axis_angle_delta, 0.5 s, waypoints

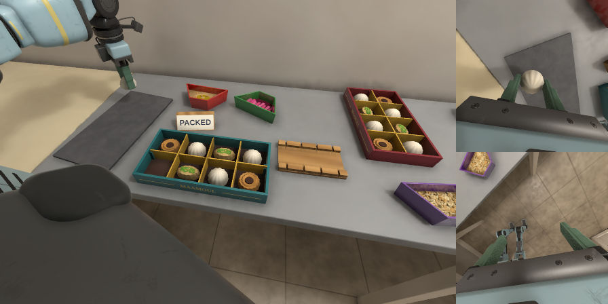R 397 -345 274, 0 0 -100, 0 -100 0, 110. L 494 644 82, 0 2 -100, -26 -96 -2, 45. Base. Camera 194 46 405, 55 39 -74, 58 -81 0

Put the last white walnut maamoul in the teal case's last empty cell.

right position: 0.0 0.0 0.0
left position: -8.3 -16.3 0.9; rotation: -0.29 -0.15 -0.94 2.7; gripper: 4.4
base: 0.0 0.0 0.0
